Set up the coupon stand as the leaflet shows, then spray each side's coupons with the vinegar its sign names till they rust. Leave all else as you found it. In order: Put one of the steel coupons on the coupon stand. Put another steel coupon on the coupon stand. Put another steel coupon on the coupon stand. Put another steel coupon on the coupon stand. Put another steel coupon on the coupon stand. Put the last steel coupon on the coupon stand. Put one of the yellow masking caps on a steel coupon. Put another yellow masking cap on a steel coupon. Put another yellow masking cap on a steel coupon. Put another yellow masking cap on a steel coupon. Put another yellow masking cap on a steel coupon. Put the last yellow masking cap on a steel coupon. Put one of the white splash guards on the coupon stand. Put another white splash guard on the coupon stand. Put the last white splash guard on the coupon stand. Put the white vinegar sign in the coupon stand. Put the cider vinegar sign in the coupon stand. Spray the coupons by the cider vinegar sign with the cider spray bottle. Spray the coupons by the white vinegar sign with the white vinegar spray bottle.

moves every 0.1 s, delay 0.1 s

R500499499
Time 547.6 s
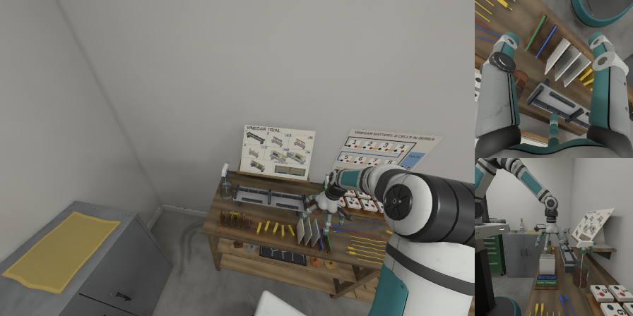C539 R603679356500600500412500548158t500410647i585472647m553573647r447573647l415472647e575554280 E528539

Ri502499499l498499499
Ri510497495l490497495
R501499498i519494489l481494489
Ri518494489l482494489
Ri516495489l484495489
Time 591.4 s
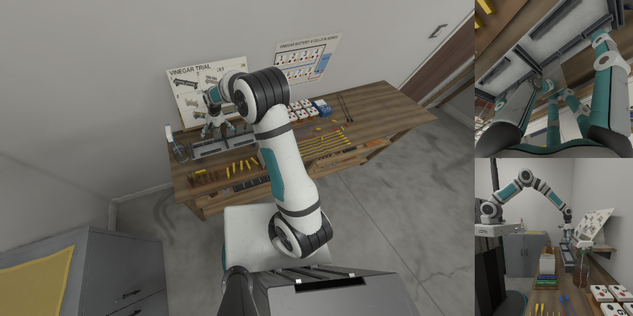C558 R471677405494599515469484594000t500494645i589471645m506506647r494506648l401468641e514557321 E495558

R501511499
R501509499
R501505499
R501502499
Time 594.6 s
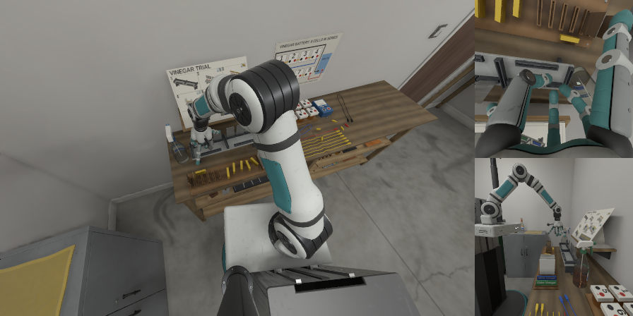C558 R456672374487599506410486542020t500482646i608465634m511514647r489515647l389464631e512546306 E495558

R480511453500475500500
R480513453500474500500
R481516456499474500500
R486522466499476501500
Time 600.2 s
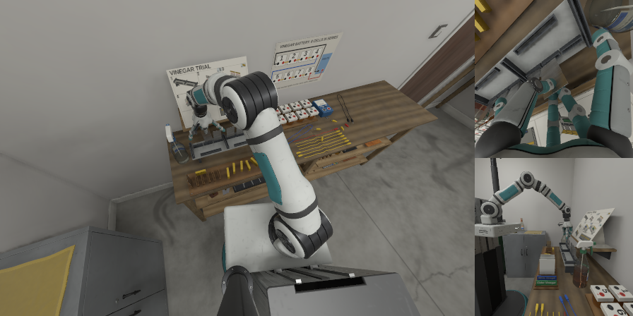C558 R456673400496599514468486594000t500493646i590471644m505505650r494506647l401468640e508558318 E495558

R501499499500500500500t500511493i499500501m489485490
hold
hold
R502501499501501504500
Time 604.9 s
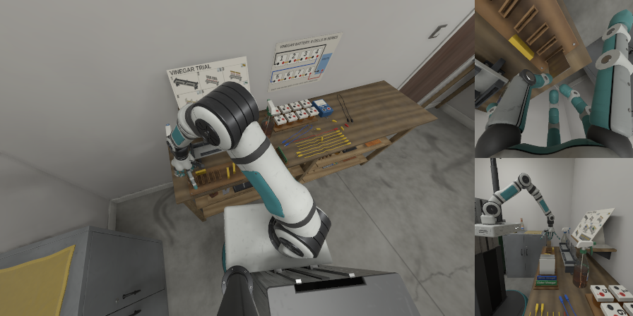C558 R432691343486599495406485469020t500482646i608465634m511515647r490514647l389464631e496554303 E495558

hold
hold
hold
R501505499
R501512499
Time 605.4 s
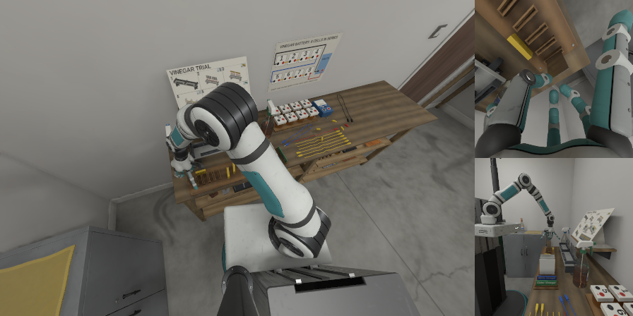C558 R432691343486599495406486468020t500482646i608465634m511515647r490514647l389464631e496554303 E495558

R501516499500500501500
R501516499
R502515499
R501511499
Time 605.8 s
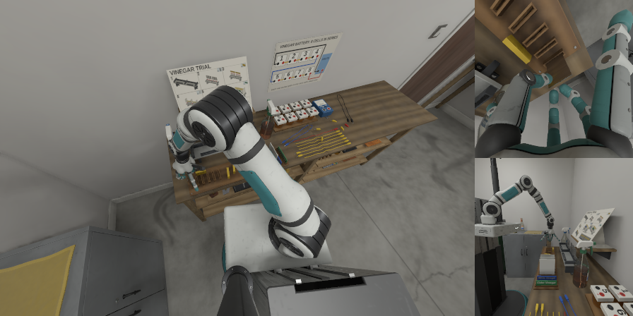C558 R432697343486599495406485468020t500482646i608465634m511515647r490514647l389464631e494558305 E495558

R501506499
hold
R501499499
hold
Rt500501500i505498495m498498500r501498500l498499498
Rt500505500m497495500r503496500
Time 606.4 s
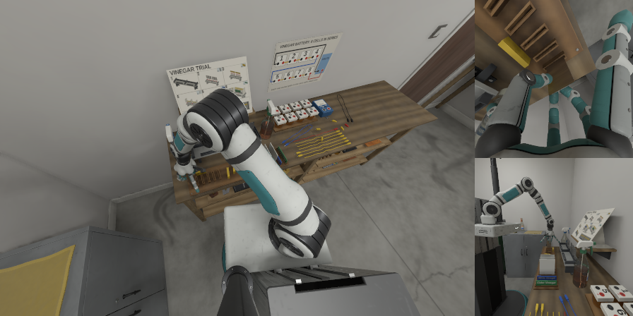C558 R432701343486599495406485468020t500482646i608465634m511515647r490514647l389464631e492560306 E495558

Rm496495500r503496500
Rt500505500m496495499r503495499
Rt500505500m496495499r504495499
Rt500505500i504499496m496495499r503496500
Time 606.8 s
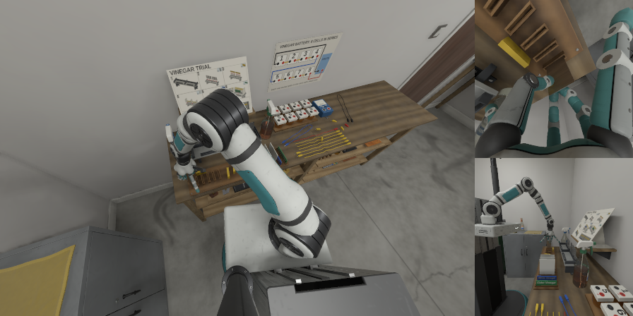C558 R432701343486599495406485468008t500487646i609464633m507510647r492510647l387463629e492560306 E495558

Rt500505500m496495501r504496500
Rt500505500m495495502r505495502
Rt500501499r505495501
Rt500505496i503499497m495494493r505495494l501500501
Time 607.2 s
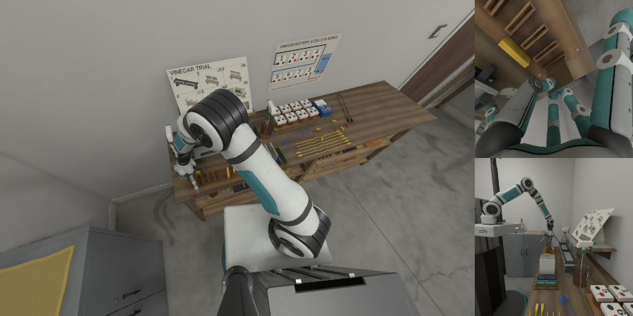C558 R432701343486599495406485468002t500492647i609465633m506507651r493508650l387463629e492560306 E495558

Rt500509493i499500500m492490489r508491490l504501504
Rt500513492i496501503m491490488r509491489l507503506
Rt500511493i495502504l507503506
Ri497501503m491489491r509490492l506502505
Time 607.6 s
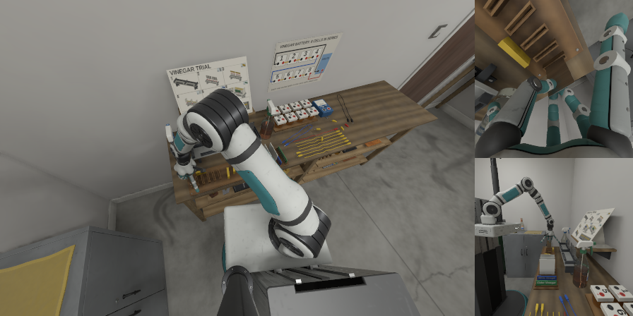C558 R432701343486599495406485468000t500494645i604466637m506506648r494506647l392465634e492560306 E495558

Rt500509495i499501501r509489491l506502505
R503495500i499500500l506502504
R504489500
R503481499500502500500i498501501l503501502
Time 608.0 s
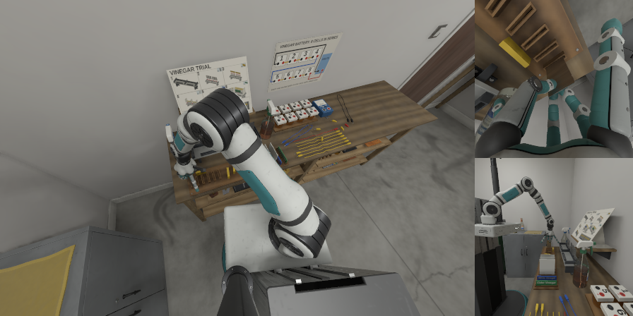C558 R433700343486599495406485468000t500494645i600467640m506506648r494506647l400468639e493559306 E495558

R502473499500505499500i495502503l505501503
R501463501500514498500i494502503l506502503
R502459506500524498500i495502503l504501502
R505465519500530499500i496501502l503501502
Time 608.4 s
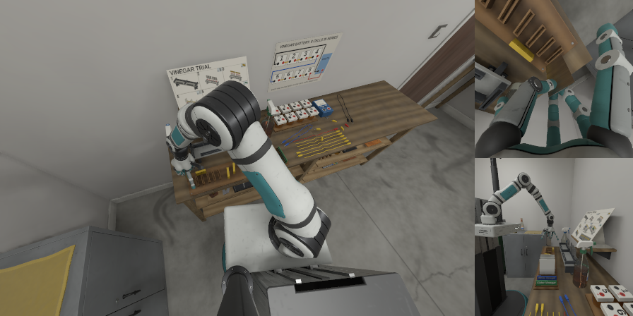C558 R433687344487599497403486482000t500494645i595469643m506506648r494507647l405469643e497553302 E495558

R508474534500533499500i496501502r510489491l504501502
R509482544500533499500
R509485549500533500500i497501501l502501501
R510486550501533500500i498501501l501501500
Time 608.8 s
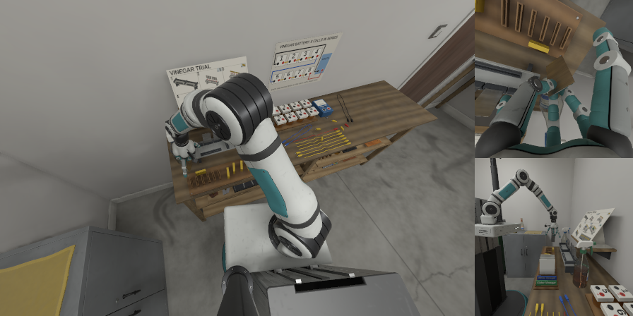C558 R436677359488599503405488529000t500494645i591470644m506506648r494507647l409470645e502550302 E495558

R511486549501533500500
R510486548501533500500l502500500
R510487548501532500500
R510489546501532500500
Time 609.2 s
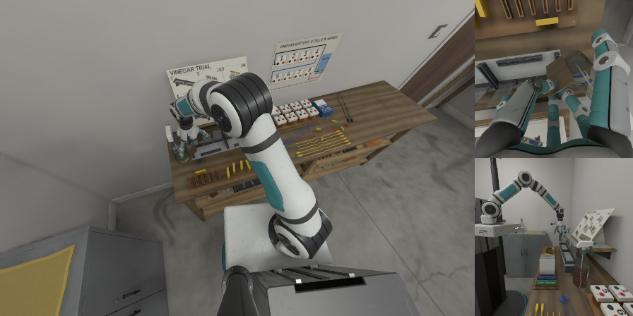C558 R440672381491599509430487571000t500494645i589471645m506506648r494507647l411471645e503554310 E495558

R509493541501531500500
R506502526501524500500
R503508510501515500500
R501507501501508500500
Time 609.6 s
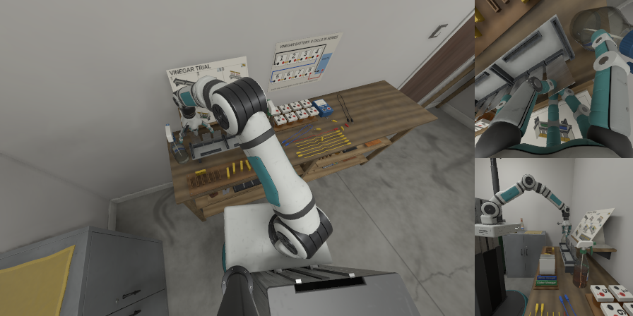C558 R443671395496599512463487592000t500494645i589471645m506506648r494507647l411471645e503560316 E495558

R501503499501504501500
R501500499
hold
hold
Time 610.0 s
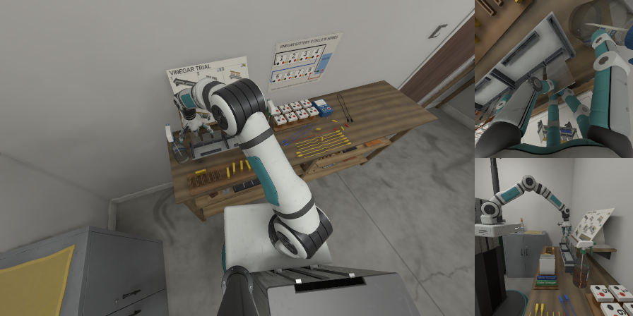C558 R443673396496599513468486594000t500494645i589471645m506506648r494507647l411471645e502561317 E495558

R501503499501499501500
R501506499502499503500m491489492r511488490
R501508499
R501508499501500502500
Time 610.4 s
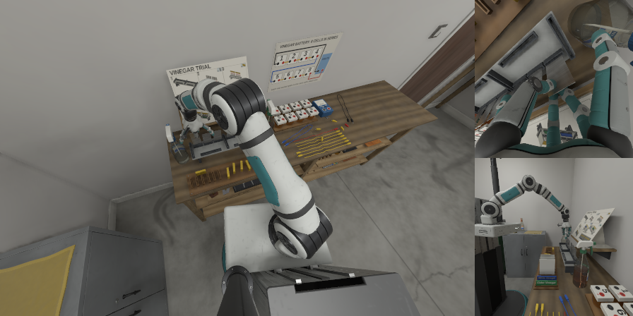C558 R443675396493599515468484593000t500494645i589471645m506506648r494507647l411471645e502561317 E495558

R501511499
R501511499
R501511499
R501509499
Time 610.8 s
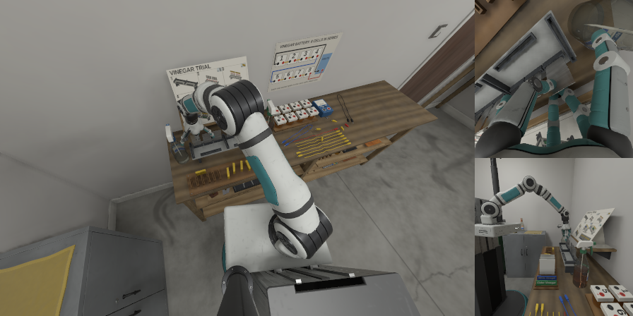C558 R443680396492599515468483593000t500494645i589471645m506506648r494507647l411471645e502563318 E495558

R501505499
R501501499
R501500499
hold
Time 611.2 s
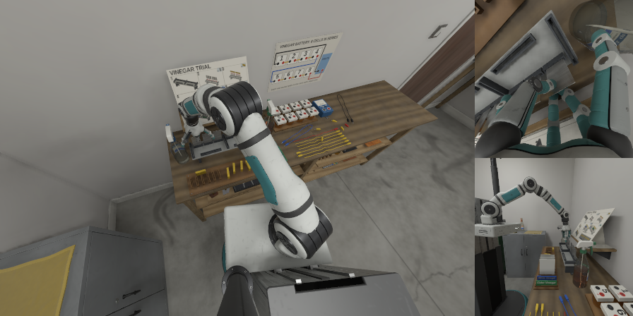C558 R443683396492599515468483593000t500494645i589471645m506506648r494507647l411471645e501564319 E495558

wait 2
Rt500495500m502503500r498503500l503502501
Ri495502502l508503503
Rt500495500
Rt500494500i495502502m502503500r498503500l508502503
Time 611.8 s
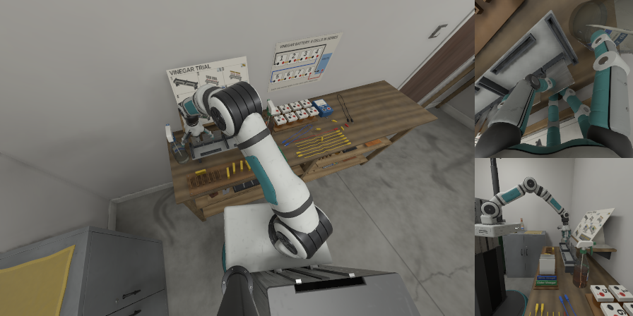C558 R443683396492599515468483593005t500491645i587472646m508508648r493509647l416473646e501564319 E495558

Rt500494500i496501501m502503500r498503500l506502502
Rt500494501i496501501m501503500r498503500
Rt500493502m501503500r499503500
Ri497501501m501503500r499503500l502501500
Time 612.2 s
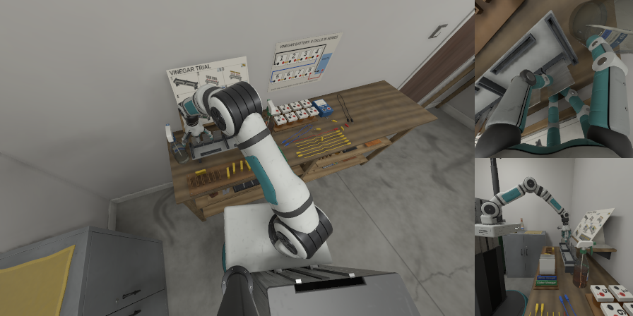C558 R443683396492599515468483593014t500484645i582474648m509511648r491512647l422475649e501564319 E495558

Rt500497501i497501501m502503500r498503500
Rm502503500r498503500l502501500
Ri498501500m502503500r498503500l502501500
Ri498500500m502503500r498503500l503501500
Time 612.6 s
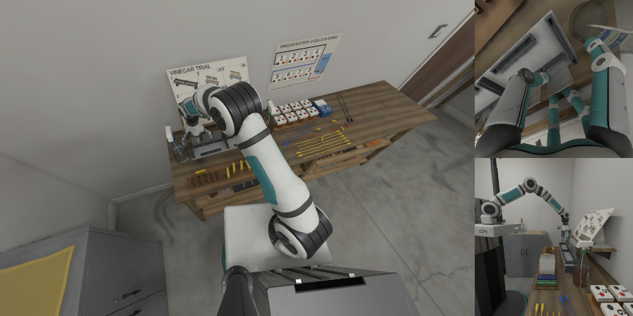C558 R443683396492599515468483593022t500480647i579475649m511515648r489515647l425476649e501564319 E495558

R501497499i495501500m502503499r498503500l506502500
R502489499500499500500i494502500l506502500
R502479499500497499500i494502500l506502500
R501472498500488498500i494502500l506502499
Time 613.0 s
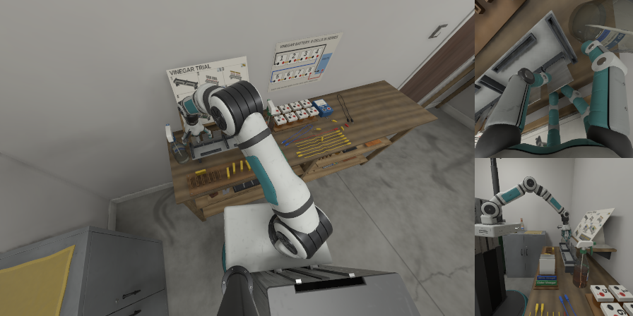C558 R443681396492599515467483593026t500480647i574476649m513517647r487518647l430477649e501564319 E495558

R501472496500477496500i494502500l506502499
R502480488500470495500i494502499l506502499
R503491479500467495500i494502499l506502499
R503498473500466495500i494502499
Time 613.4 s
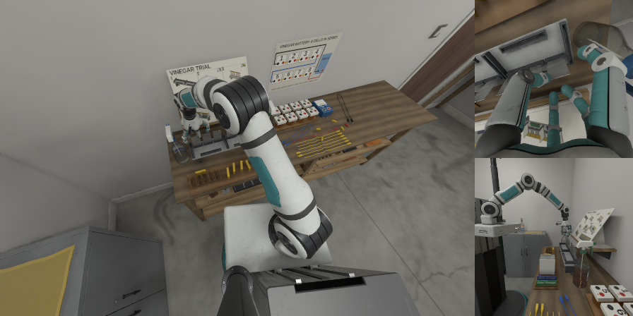C558 R443671392494599512436486576027t500480647i566479648m513518647r487518647l438480648e503559316 E495558

R503500471500466496500i494502499l503501499
R503501470500466496500i495502499
R503502470500466495500i497501499
R503502470500466495500
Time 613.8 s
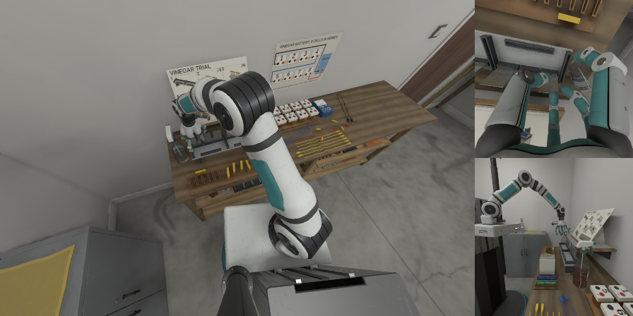C558 R444671380494599510407491535027t500480647i559481647m513518647r487518647l442481647e504554310 E495558

R504502470500467496500
R504502470499466497500
R504502471499466497500
R503504474499466497500
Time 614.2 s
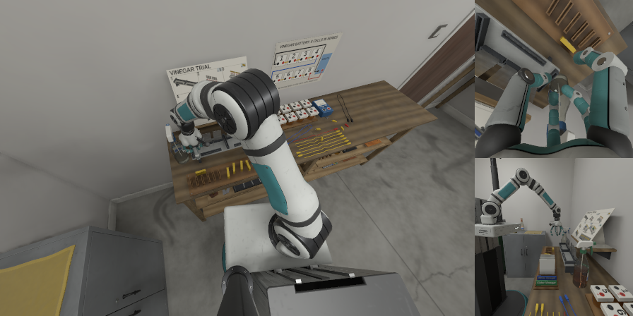C558 R445673368496600507401497485027t500480647i558481647m513518647r487518647l442481647e505550305 E495558

R503507477499466497500
R503512481499466498500
R502516485499466498500
R501520491498466499500
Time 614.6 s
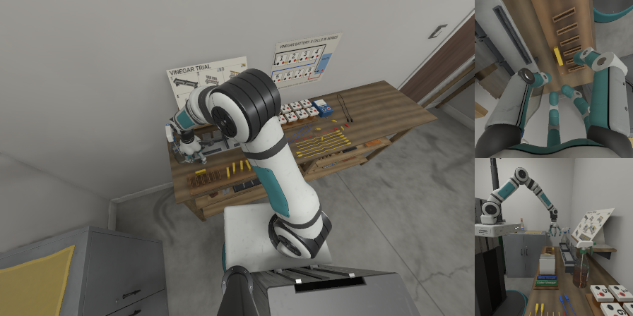C558 R446677359497600504421500439027t500480647i558481647m513518647r487518647l442481647e505548302 E495558

R502524494498466499500
R502527498499466499500
R501528499499466499500
R501528499498466499500
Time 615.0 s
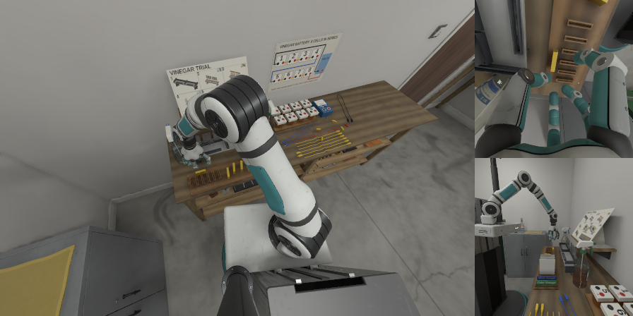C558 R446688357498600500461499408027t500480647i558481647m513518647r487518647l442481647e501553306 E495558

R501528499498466500500
R501528499499466500500
R501526500499468500500
R501520499499475499500
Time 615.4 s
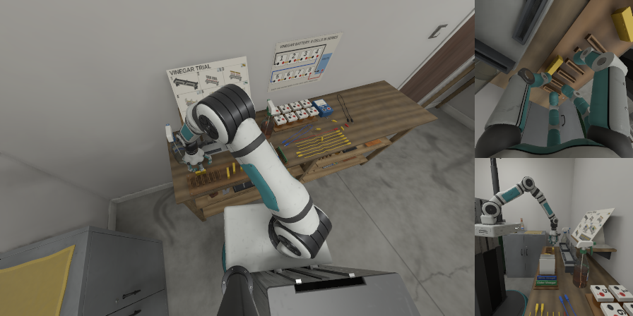C558 R446701357500600497510497401027t500480647i558481647m513518647r487518647l442481647e496561311 E495558

R501512499500484500500
R501506499500491500500
R501502499500496500500
R501500499
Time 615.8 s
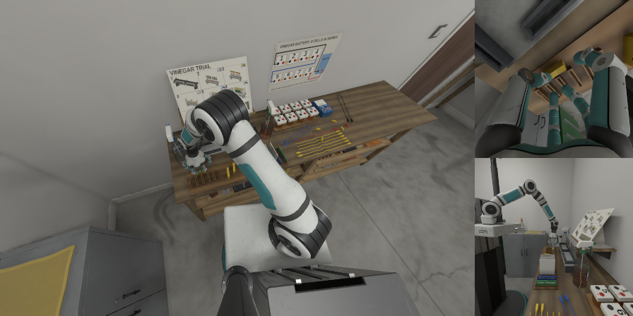C558 R446706357502600496531496405027t500480647i558481647m513518647r487518647l442481647e493565313 E495558

hold
hold
hold
R501505499
R500511499501501501500
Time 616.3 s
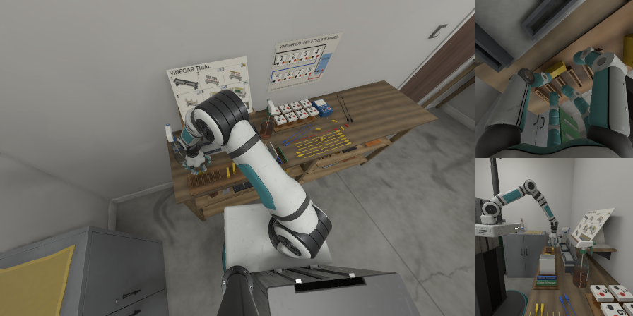C558 R446706357501600496532496405027t500480647i558481647m513518647r487518647l442481647e493566314 E495558

R500516499
R501516499
R501515499
R501511499
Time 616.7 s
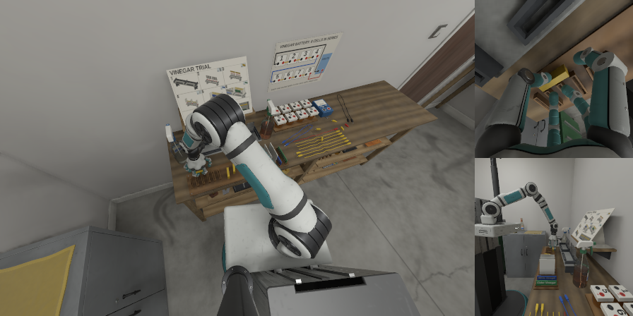C558 R446713357501600497531497405027t500480647i558481647m513518647r487518647l442481647e491569315 E495558

R501506499
R501501499
hold
hold
Rt500504500m498498500r502498500
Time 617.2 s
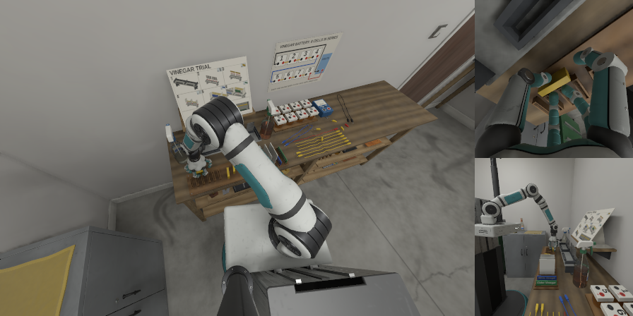C558 R446716357501600497531497405027t500480647i558481647m513518647r487518647l442481647e490572316 E495558

hold
Rt500504500m498498500r502498500
Rt500504500m498498500r502498500
Rt500504500m498498500r502498500
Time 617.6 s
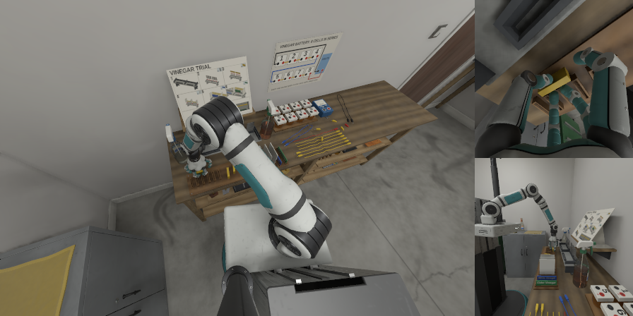C558 R446716357501600497531497405021t500484647i558481647m512516647r488516647l442481647e490572316 E495558

Rt500504500m499498500r501498500
Rt500504500m499498500r501497500
Rt500504500m498498500
Rt500505499m498498500
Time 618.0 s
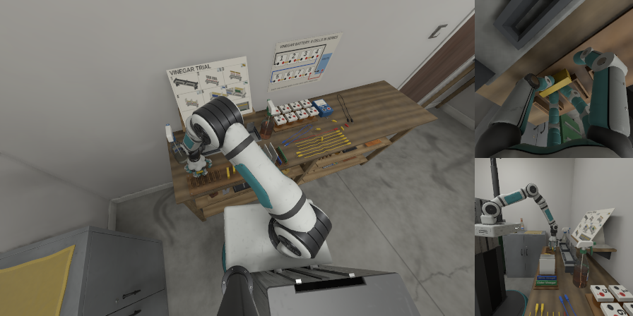C558 R446716357501600497531497405017t500488647i558481647m511515647r489515648l442481647e490572316 E495558

Rt500505499
Rt500505499m498498500r501497500
Rt500506498
R501500500t500508497
R500501502
R499502505
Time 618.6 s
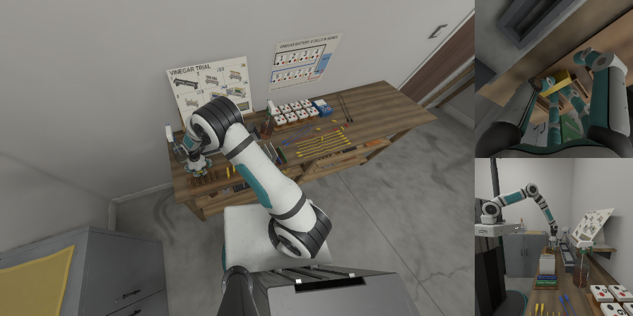C558 R446716357501600497531497405015t500490648i558481647m511516649r489515649l442481647e490572316 E495558

R499504505t500502498
R500506502t500500499
Rt500498499m500496499
R501502499t500501498r500496499
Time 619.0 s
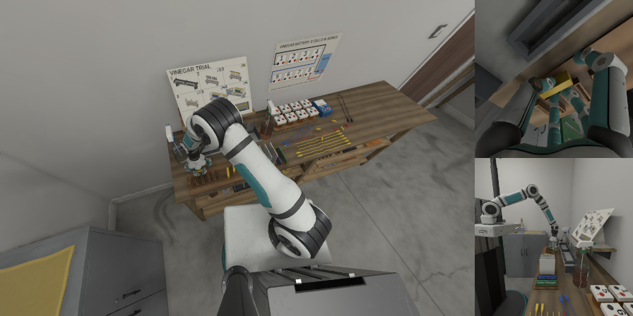C558 R445717359501600497531497405015t500490648i558481647m510517649r490516649l442481647e490574317 E495558

Rt500504496
Rt500508495
R501498499
R501490499500502500500
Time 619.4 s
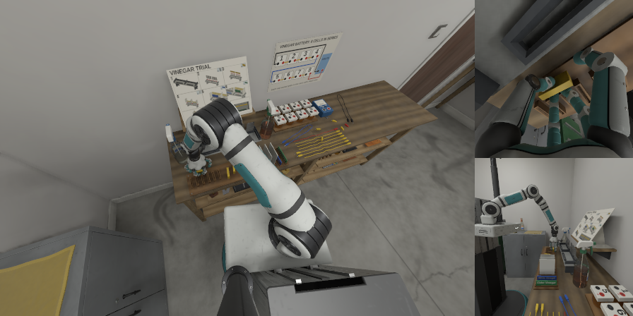C558 R445718359501600497531497405015t500490646i558481647m510516649r490515649l442481647e489574318 E495558

R501480499500505500500
R501467499501515500500t500505499
R502457499502525500500
R503452501502531500500
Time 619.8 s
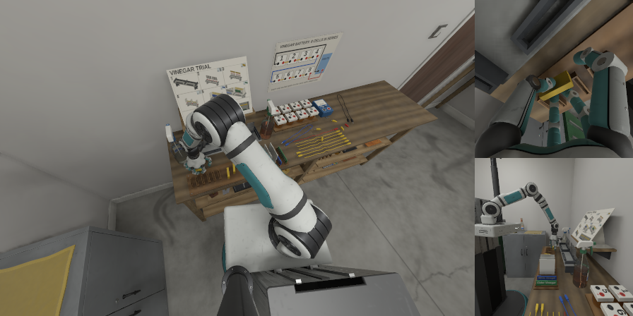C558 R445710358501600497521497402015t500491646i558481647m510516649r490516649l442481647e492568315 E495558

R505453503501533501500t500505499
R511460508501533501500t500506498m499497499
R518467513501533500500t500508497
R526474520501534501500
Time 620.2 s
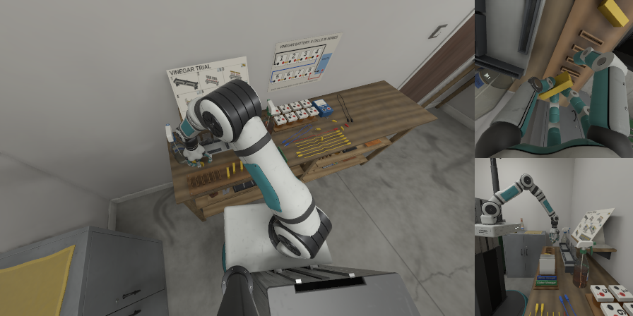C558 R447691361499600500474500404015t500491648i558481647m510517649r490516650l442481647e500556309 E495558

R532480525501534501500
R537485529501534501500
R538488531501533502500
R539488531502533502500
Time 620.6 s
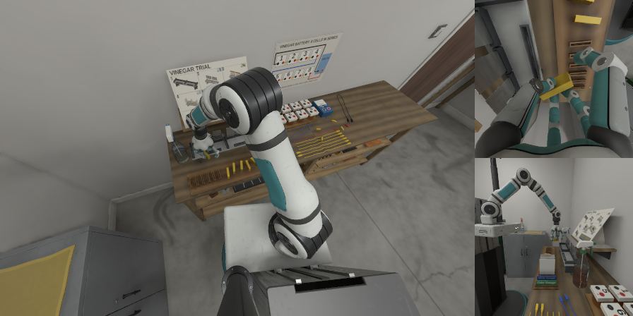C558 R460682371498600502430500429015t500492648i558481647m509518650r489517650l442481647e508551310 E495558

R539488530502533501500
R539488530501533501500
R539488531501534502500
R539488531501534502500
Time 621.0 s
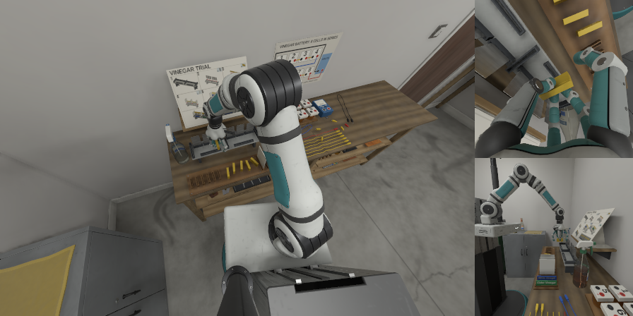C558 R476678384497600505404499471015t500492648i558481647m509518650r489517650l442481647e517549313 E495558

R539487530501533503500
R539488530501533503500
R539488531501533504500
R539488531500533504500
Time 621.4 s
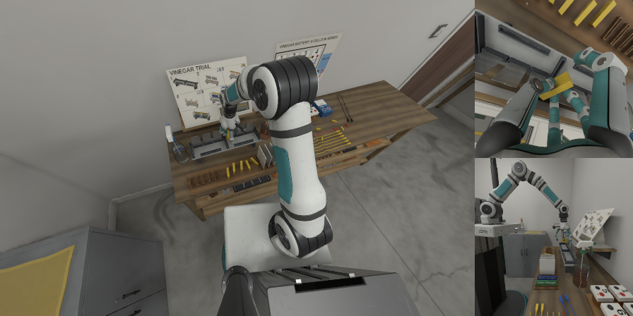C558 R493673398496600508402494520015t500492648i558481647m509518650r489517650l442481647e524549316 E495558

R539488531500533504500
R539488530501534504500
R538488530501533504500
R536491528500532503500
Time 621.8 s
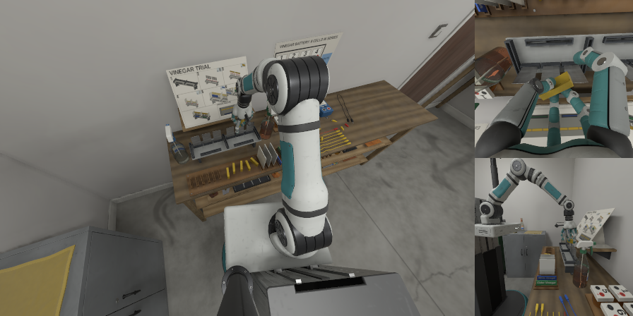C558 R507669410494599510420489560015t500492648i558481647m509518650r489517650l442481647e532551321 E495558

R532496525500531503500
R521504515501525503500
R510510506501517502500
R503508500501509501500
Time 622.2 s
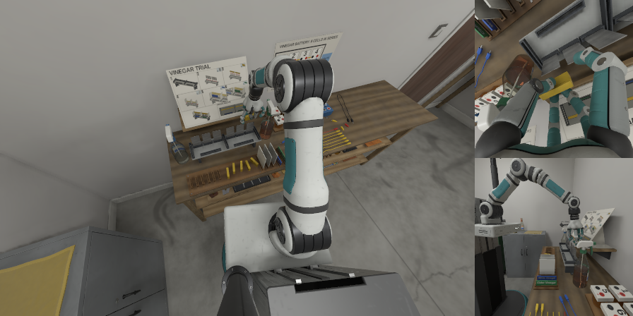C558 R522667422495599513460486591015t500492648i558481647m509518650r489517650l442481647e536554325 E495558

hold
hold
hold
hold
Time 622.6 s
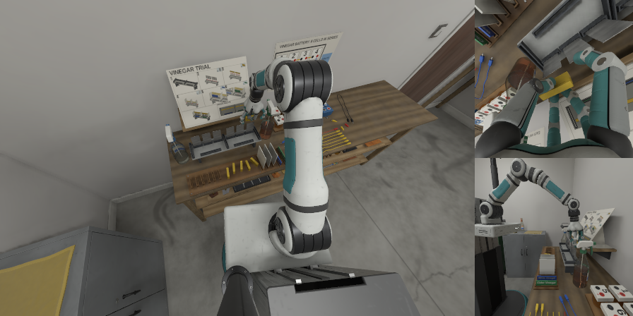C558 R522669422495599514468485593015t500492648i558481647m509518650r489517650l442481647e537555326 E495558

R502501496498497499500
R502504494496494498500
R502507494497495498500
R501510496498497499500
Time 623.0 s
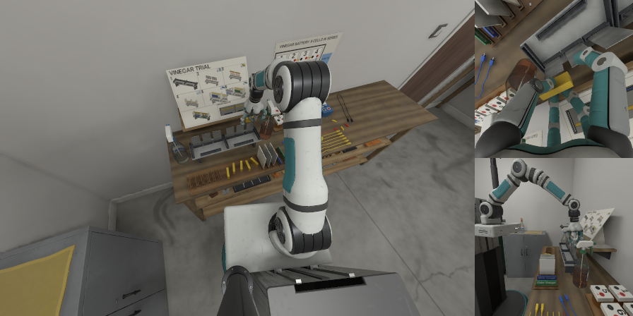C558 R523671421496599511462489592015t500492648i558481647m509518650r489517650l442481647e536556327 E495558

R501513498
R501514499
R501513500
R501511500
